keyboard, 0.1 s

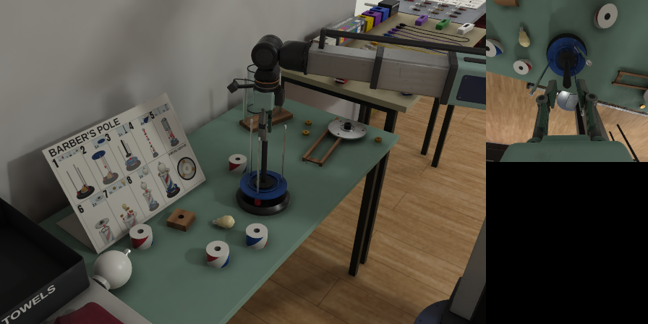R 63 656 1116, 0 100 1, 29 -1 96, 36. Base. Camera 893, 0 56 83, 100 0 0

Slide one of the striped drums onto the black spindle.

> a10 r12 s8 i1 e1 j2
